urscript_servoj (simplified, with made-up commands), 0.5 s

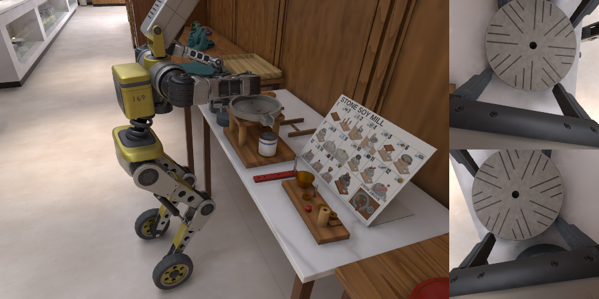R joints 83 -3 -104 80 -101 53 16, 414 168 25, 12 37 -92, 95 -31 0, 110. L joints 86 57 -106 83 -65 69 -91, 453 284 25, -13 -37 -92, -95 32 1, 110. Torso joints 317. Base. Camera -269 -1111 697, 40 74 -54, 88 -47 1
right: servoj([1.4527, -0.0604, -1.8153, 1.3959, -1.7608, 0.9268, 0.2779])
right: rq_move(1)
left: servoj([1.5069, 0.9976, -1.8572, 1.4460, -1.1325, 1.2111, -1.5883])
left: rq_move(1)
set_torso([0.317])
set_base([0.000, 0.000, 0.0000])

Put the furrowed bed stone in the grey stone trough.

right: servoj([1.4277, -0.0888, -1.8076, 1.3441, -1.7812, 0.8787, 0.2670])
left: servoj([1.4813, 0.9965, -1.8402, 1.4629, -1.0937, 1.1938, -1.5886])
left: rq_move(0)
set_base([0.000, 0.000, -0.0003])
